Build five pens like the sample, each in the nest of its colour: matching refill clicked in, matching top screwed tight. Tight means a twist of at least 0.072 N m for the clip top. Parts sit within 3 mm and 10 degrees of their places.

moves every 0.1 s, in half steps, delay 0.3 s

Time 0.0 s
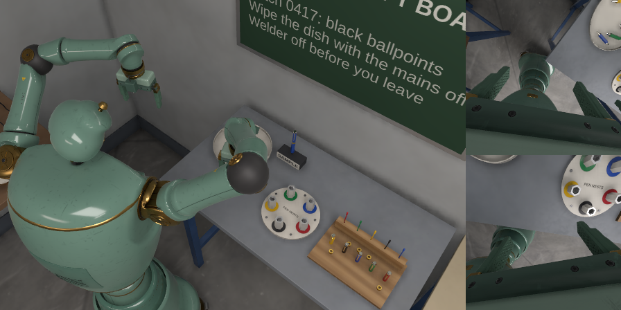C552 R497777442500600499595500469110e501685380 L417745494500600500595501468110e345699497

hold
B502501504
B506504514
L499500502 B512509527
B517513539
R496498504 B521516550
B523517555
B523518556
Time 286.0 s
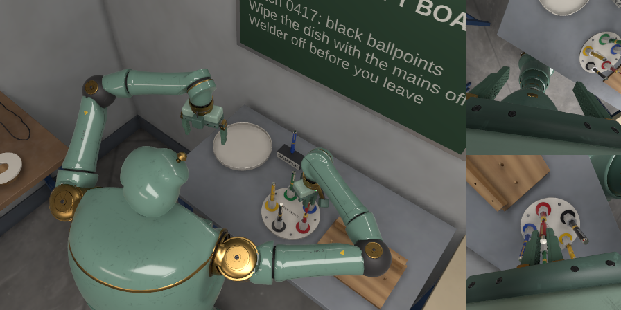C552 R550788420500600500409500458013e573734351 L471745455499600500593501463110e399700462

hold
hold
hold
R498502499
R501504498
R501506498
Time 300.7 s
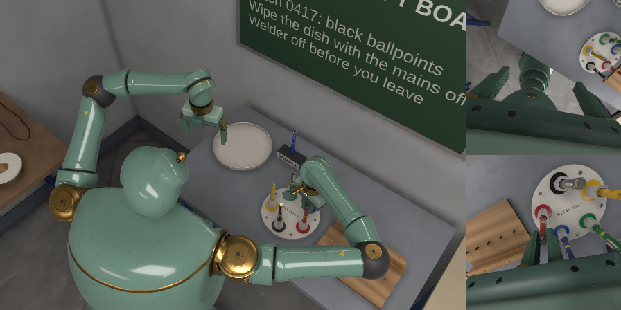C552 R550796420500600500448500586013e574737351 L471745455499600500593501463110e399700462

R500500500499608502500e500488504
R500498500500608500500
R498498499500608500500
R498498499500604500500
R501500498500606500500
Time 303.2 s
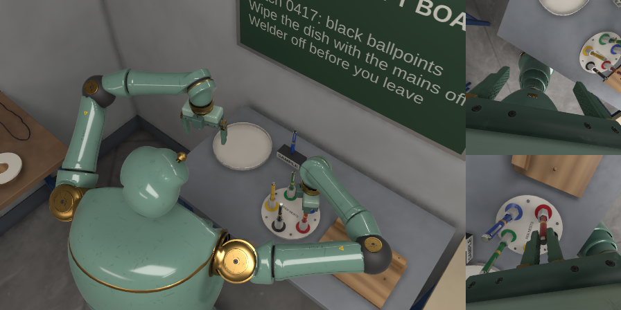C552 R550796420500600500487500401013e573731352 L471745455499600500593501463110e399699462

hold
R499500497
R499500497500476500500
R500500500500436500500
R500500500500404500500
R500500500500394500500
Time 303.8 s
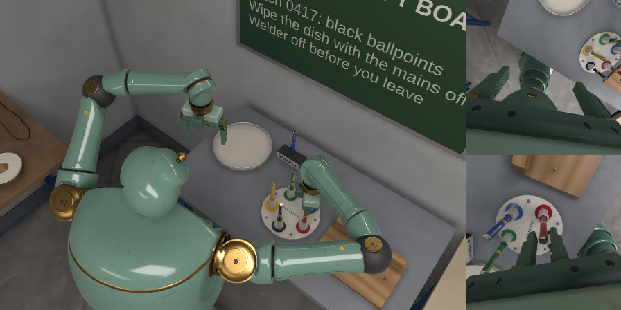C552 R550796420500600500487500401023e573731352 L471745455499600500593501463110e399699462

R498498499500392500500
R499498497500392500500
R499498497500392500500e502502501
R500500500500394500500
R500500500501394498500
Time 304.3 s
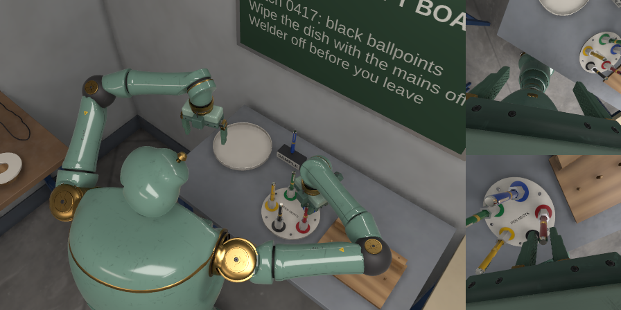C552 R550796420500600500562500421023e573733352 L471745455499600500593501463110e399699462

R500500500501392498500
R500498500500394500500
R498498499500392500500
R498500499500394500500
R501500498501394498500e500500500
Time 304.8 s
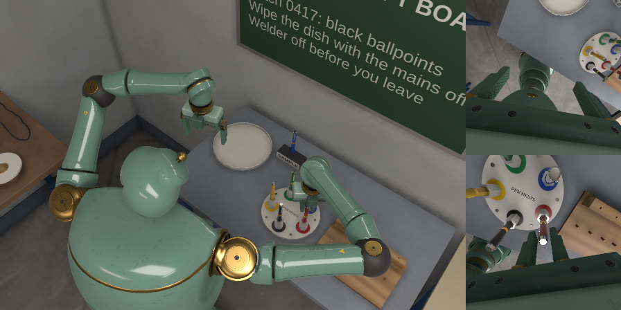C552 R550796420500600500600500508023e573734351 L471745455499600500593501463110e399699462

R501498498501394498500
R500498500500394500500
R498500499498392499500
R500500500501394498500
R500498500501394498500
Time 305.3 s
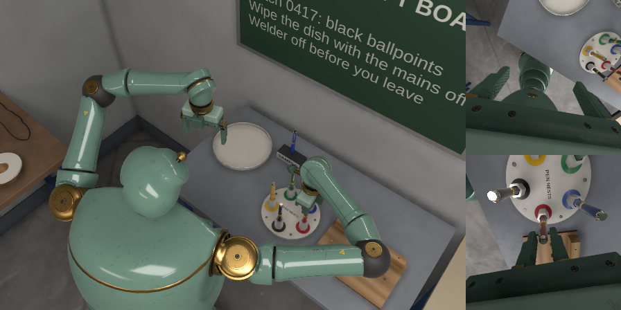C552 R551796420500600500549500587023e574736351 L471745455499600500593501463110e399699462

R498498499500394500500
R498500499500394500500
R500500500500394500500e501500498
R500500500500394500500
R498498499500394500500
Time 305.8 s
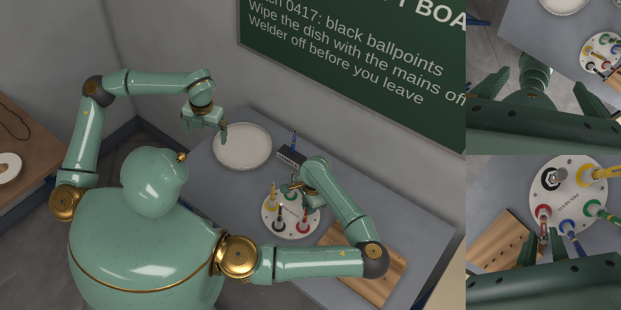C552 R550796420501600500454501589023e574738351 L471745455499600500593501463110e399699462

R498498499500394500500
R501498498500392500500
R501500498500394500500
R500500500500392500500
R498500499500416500500e500498500
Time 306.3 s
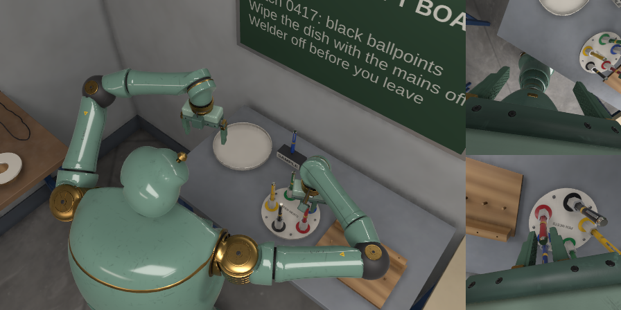C552 R550796420500600500401500512023e574739351 L471745455500600500593501463110e399700462

R498498499500458500500
hold
hold
R500500500502502501477
hold
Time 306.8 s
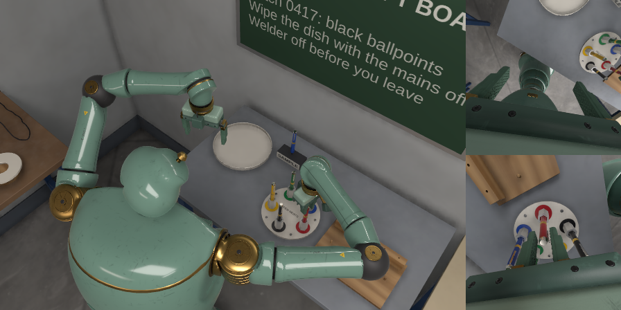C552 R550796420500600500421500439023e574739351 L471745455499600500593501463110e399699462

hold
hold
R500500500500508500500
R500500500500544500500
R500500500500582500500
